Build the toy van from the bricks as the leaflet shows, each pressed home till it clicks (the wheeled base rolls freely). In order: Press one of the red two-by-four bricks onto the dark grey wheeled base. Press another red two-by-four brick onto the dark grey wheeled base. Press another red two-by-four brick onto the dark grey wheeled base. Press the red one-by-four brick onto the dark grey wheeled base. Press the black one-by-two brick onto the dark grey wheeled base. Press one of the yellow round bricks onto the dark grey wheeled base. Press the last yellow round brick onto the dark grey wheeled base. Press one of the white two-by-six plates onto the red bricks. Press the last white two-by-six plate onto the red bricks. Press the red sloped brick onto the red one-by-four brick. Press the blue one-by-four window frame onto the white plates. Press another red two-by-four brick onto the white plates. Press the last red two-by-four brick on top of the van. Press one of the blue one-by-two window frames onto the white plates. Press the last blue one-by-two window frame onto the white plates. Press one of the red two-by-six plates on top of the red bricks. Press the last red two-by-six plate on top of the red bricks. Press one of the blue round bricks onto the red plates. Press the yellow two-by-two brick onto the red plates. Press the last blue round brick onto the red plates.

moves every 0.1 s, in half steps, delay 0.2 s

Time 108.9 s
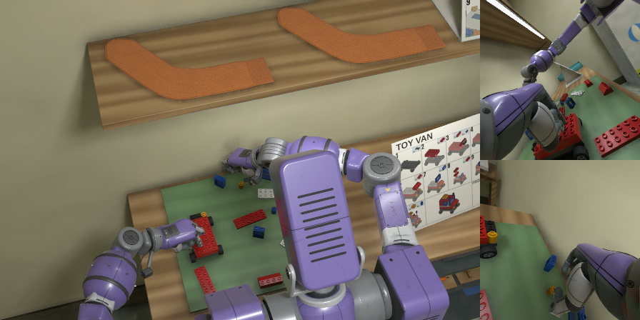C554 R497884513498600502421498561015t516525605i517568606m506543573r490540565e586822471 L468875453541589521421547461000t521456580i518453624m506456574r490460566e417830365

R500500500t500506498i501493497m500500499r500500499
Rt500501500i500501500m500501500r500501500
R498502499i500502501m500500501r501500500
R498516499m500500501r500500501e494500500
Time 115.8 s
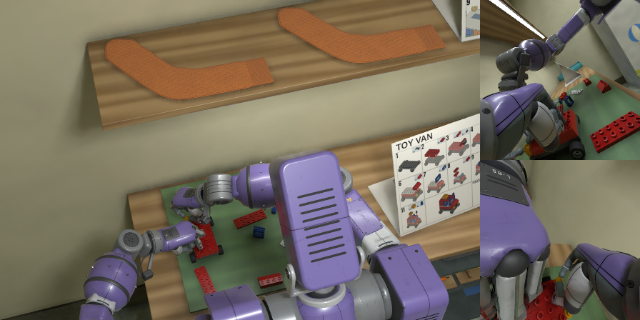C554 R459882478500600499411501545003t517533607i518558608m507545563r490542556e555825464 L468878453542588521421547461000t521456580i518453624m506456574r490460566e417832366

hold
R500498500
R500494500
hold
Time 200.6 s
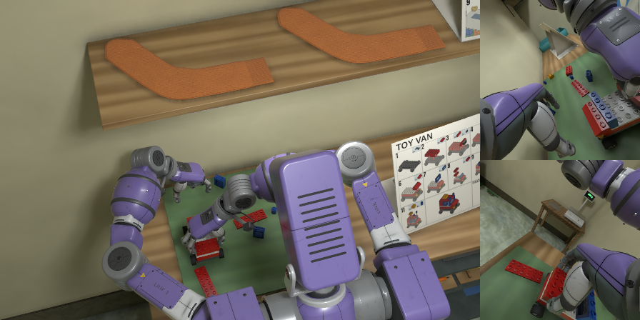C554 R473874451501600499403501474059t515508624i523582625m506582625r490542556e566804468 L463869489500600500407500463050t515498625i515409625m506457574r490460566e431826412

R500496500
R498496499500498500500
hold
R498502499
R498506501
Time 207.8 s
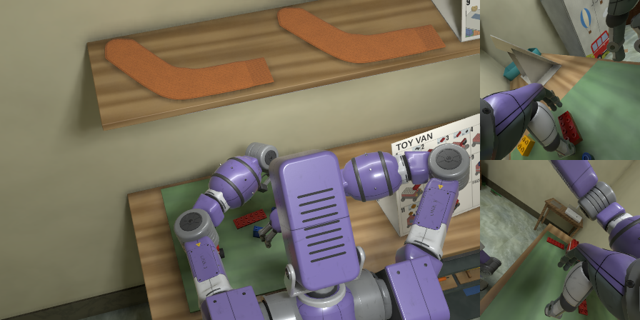C554 R526869453500600500402500480075t515502624i524591625m506592625r490540566e620799462 L537883493500600499400500503073t515497624i524409625m506409625r490460566e470834438

L500540500t500497500i500503500m500503500e501512496
L501538498t500492500i500509500m500509500
L500518500t500488500i500512500m500512500
Lt500489500i500512500m500512500
L500502500t500499500i500501500m501500500
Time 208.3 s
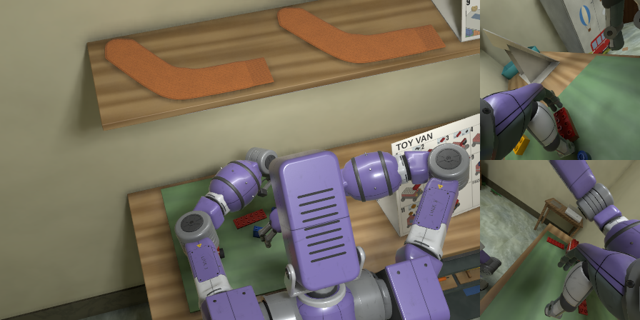C554 R526868453500600500402500480075t515502624i524591625m506592625r490540566e620799462 L537889493500600500400500503061t515492624i524416625m506416625r490460566e470836438

Lt500492500i500501500m500501500r500500499
Lt501486499i499504500m500503499r500500497
Lt501484499i499506500m499506499
Lt501484499i499508500m500508499r500500497
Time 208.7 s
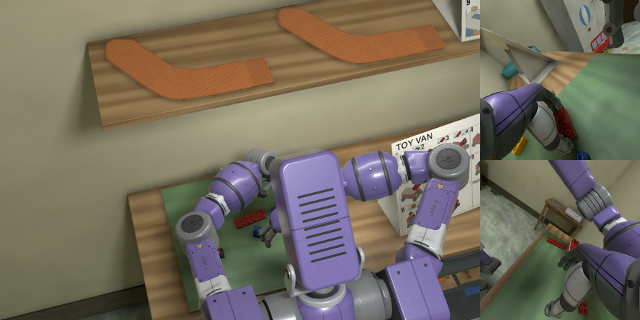C554 R526868453500600500402500480075t515502624i524591625m506592625r490540566e620799462 L537889493500600500400500503060t515491624i524417625m506416625r490460565e470837438

Lr500500497
hold
L498498499i500508499r500500497
L491478493500498500500
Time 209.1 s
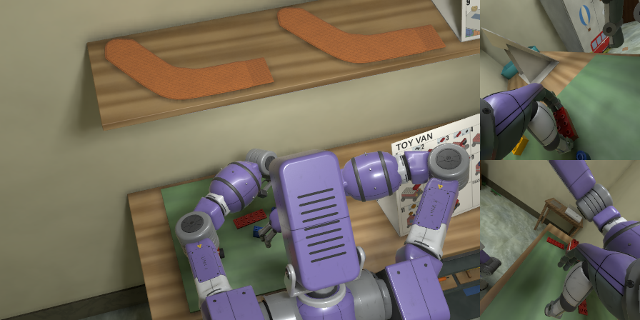C554 R526868453500600500402500480075t515502624i524591625m506592625r490540566e620799462 L537889493500600500400500503059t515491624i523417626m506417625r490460561e470837438

L479456486500494500500r500499497
R500500500 L454442470500490500500
L430442455500488500500
L415450447500486500500r500499499e398476448
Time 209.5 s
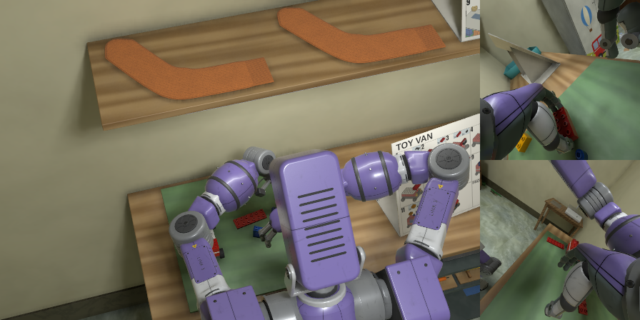C554 R526868453500600500402500480075t515502624i524591625m506592625r490540566e620799462 L533882490500600501400500499059t515491624i524417625m507417625r490459558e462834435

L408456443500486500500e399476438
L407464440498486499500e407480432
L405468438498486499500r499499499
L404474437498486501500
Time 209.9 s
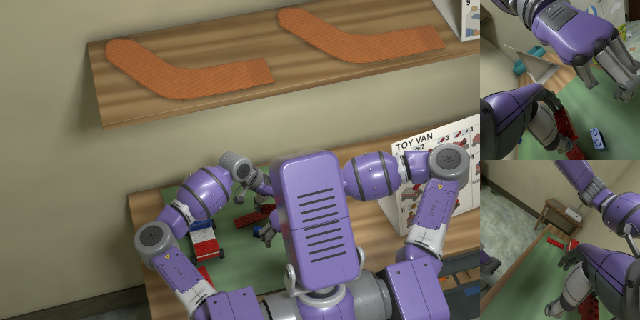C554 R526869453500600500402500480075t515502624i524591625m506592625r490540566e620799462 L515872478500600501401500489059t515491624i524417625m507417625r490458557e442829423

L404476437498486501500
L405480440498486499500
L405482440500488500500e443480402
L405488440499490502500e451476403
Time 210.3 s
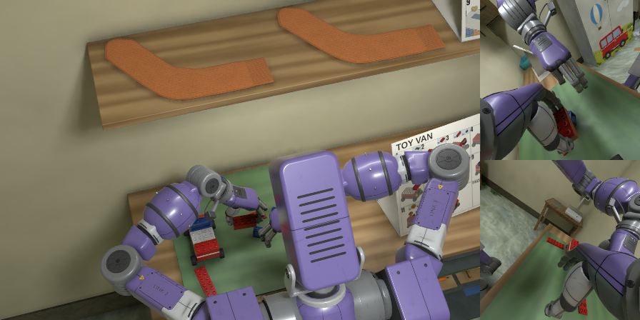C554 R526868453500600500402500480075t515502624i524591625m506592625r490540566e620799462 L492867464499600501402500478059t515491624i524417625m507417625r489457556e427827405

L409492441498490501500
L428502453498494499500
L449506469498496499500
L471508484
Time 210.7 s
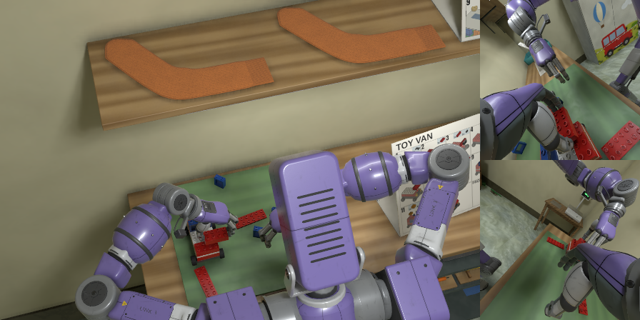C554 R526868453500600500402500480075t515502624i524591625m506592625r490540566e620799462 L477865454499600501404499472059t515491624i524417625m507417625r489457556e418823386

hold
L500502500
hold
L500500500
hold
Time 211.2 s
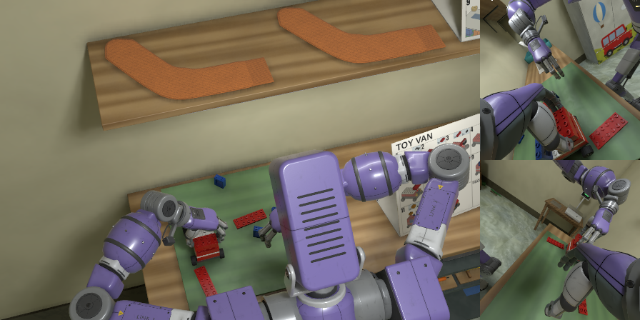C554 R526868453500600500402500480075t515502624i524591625m506592625r490540566e620799462 L473867451499600500404499472059t515491624i524417625m507417625r489457556e417823382

L502504501
L503510503
L503514503501500502500
L502512501
hold
L500502500
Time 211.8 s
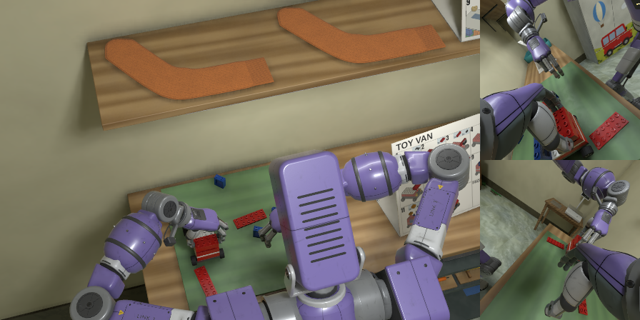C554 R526869453500600500402500480075t515502624i524591625m506592625r490540566e620799462 L474868452498600501404498472059t515491624i524417625m507417625r489457556e417824383

hold
hold
Lt502484499m499508499
hold
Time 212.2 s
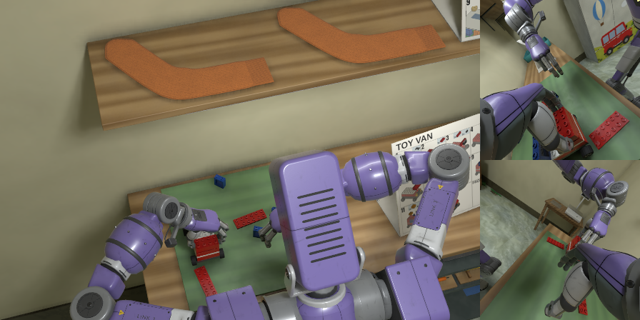C554 R526868453500600500402500480075t515502624i524591625m506592625r490540566e620799462 L474869452498600501404498472059t515491624i524417625m507417625r489457556e417824382

L500502500t503473496i499513499m499513497r500500501
L500506500t504460490i498520497m499519495
L500508500t504457489i498521497m499520494
L500510500t504456488i498522496m500521494
L500514500r500500499
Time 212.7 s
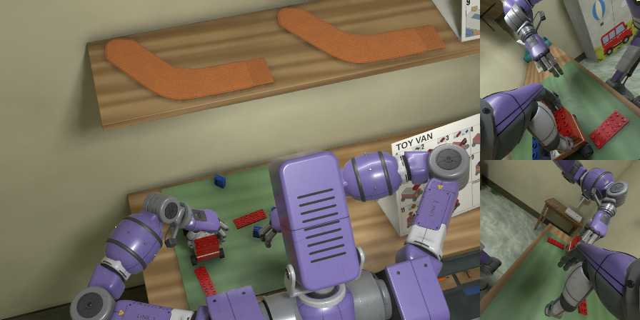C554 R526868453500600500402500480075t515502624i524591625m506592625r490540566e620799462 L474869452498600501404498472057t516490624i523418625m506418625r489457557e417824382

L500518500
L500520500
L498522499498500499500
L498526499
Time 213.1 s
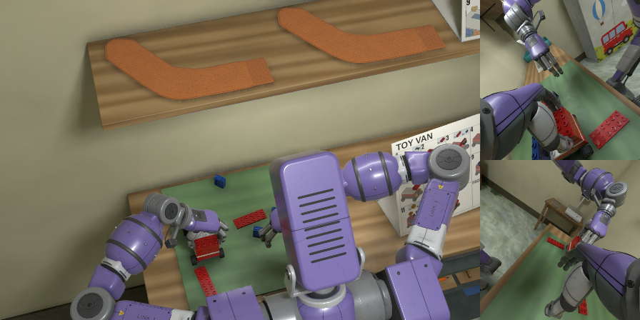C554 R526868453500600500402500480075t515502624i524591625m506592625r490540566e620799462 L474870452498600501404498472057t516490624i523418625m506418624r489457556e418824382

L498526499
L499526498
L499526498
L499520498
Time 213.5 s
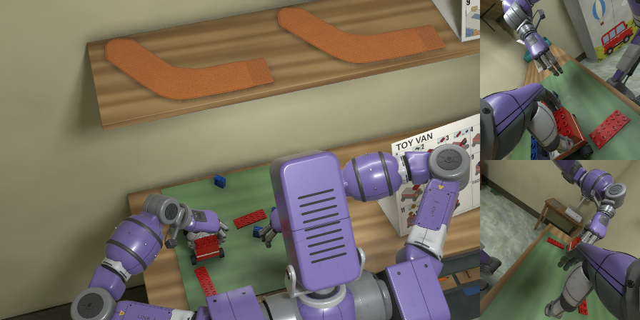C554 R526868453500600500402500480075t515502624i524591625m506592625r490540566e620799462 L474870452498600502404499472057t516491624i523419625m506419624r489457556e418825383

L499510498
L499504498
hold
hold
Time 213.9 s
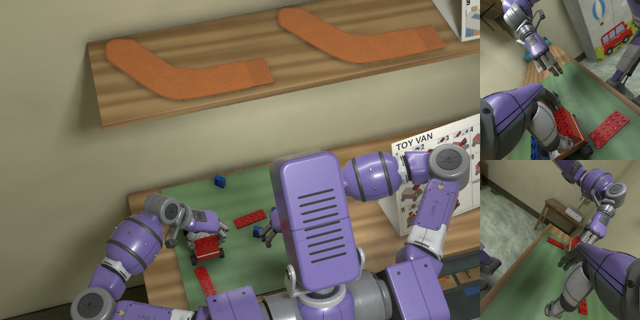C554 R526869453500600500402500480075t515502624i524591625m506592625r490540566e620799462 L474870452498600501404498472057t516491624i523419625m506419624r489457556e418825383

R486494521500506500500 L498504499
R469488543500512500500e476488510 L498502499t502466493i499516498m499515497
R454482566500520500500e461482514 Lt500488500i500506500m500505500
R445478578500524500500e452480515 Lt500501500i500499500m501500500
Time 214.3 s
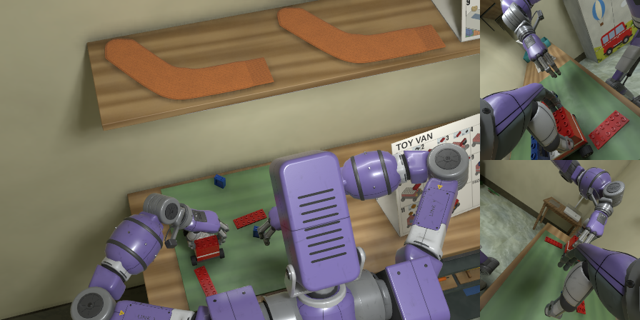C554 R523867458500600500401500484075t515502624i524591625m506592625r490540566e618798463 L474870452498600501404498472057t516491624i524418625m506418624r489457556e418825382

R440474585500526500500 L500502500t500501500i500499500m500499500
R437472588502526501500 Lt500502500i500499500m500499500
R437474588502526501500 Lt500502500i500498500m500498500
R438476586502526501500e434492512 Lt500506500i500495500m500495500r500501502
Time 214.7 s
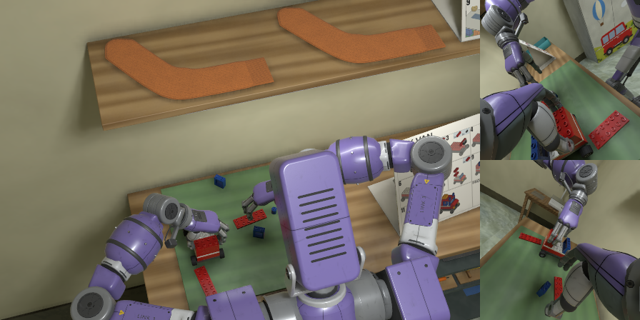C554 R510862477501600500400501504075t515502624i524591625m506592625r490540566e606796466 L474870452498600500404498472063t516494624i524416625m507416625r489457556e418824383

R439474589500526500500e433494510 Lt500507500i500491500m500490500r500501505
R443474582502522501500e436496507 Lt500504500i500494500m500493500
R454480566502516501500e445502505 Lt499500500m500498500r501501506
R465486548502510501500e458504502 Lr501501505
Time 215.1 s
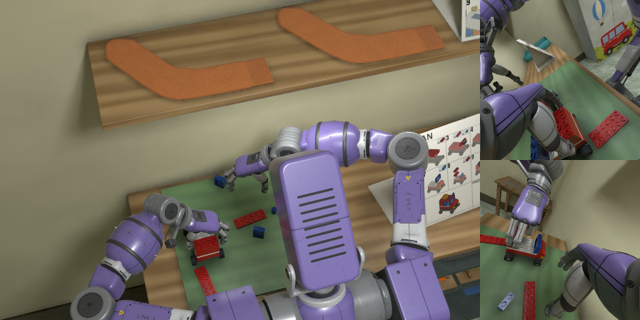C554 R499857492501600499402501519075t515502624i524591625m506592625r490540566e592795469 L474870452498600500404498472077t516500624i524408625m507408625r489458560e418825383

R482492528e475502501 Lr500501504
R493498510 Lt500499500r500501503
hold
L500496500
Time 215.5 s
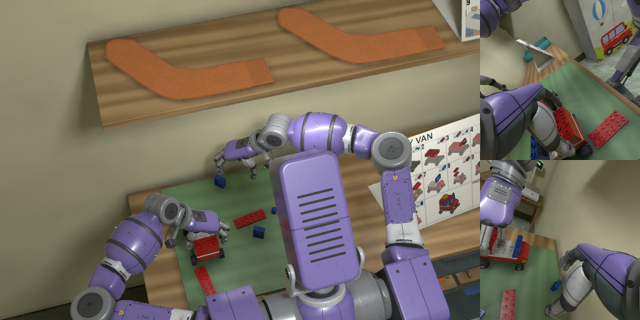C554 R494855499501600500403501524075t515502624i524591625m506592625r490540566e586796469 L474870452498600501404498472075t515498624i524408625m507409625r490460566e418825383

L500474500500498500500
L502452501500494500500t500497500i500504500m500503500
L514450508501482498500t500492500i500510500m500509500
L531462517501470498500t500488500i500513500m500512500
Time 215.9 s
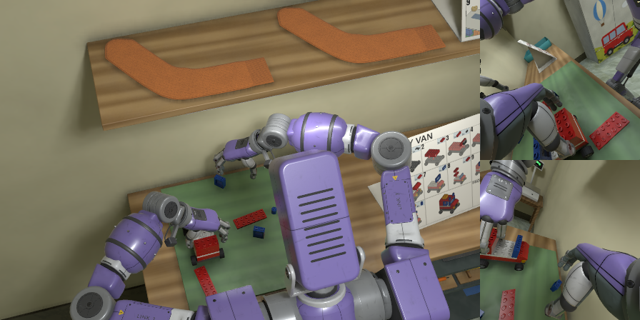C554 R494855499500600500403500524075t515502624i524591625m506592625r490540566e586796469 L474865452498600500405498470073t515497624i524409625m507409625r490460566e417823383

L545480523501462498500t500489500i500513500m500512500e503490518
L549492526501462498500t500489500i500512500m500512500e506492524
L551502527501462498500t500490500i500510500m500511500e506494529
L552508527501460498500t500491500i500504500m500505500e510502536
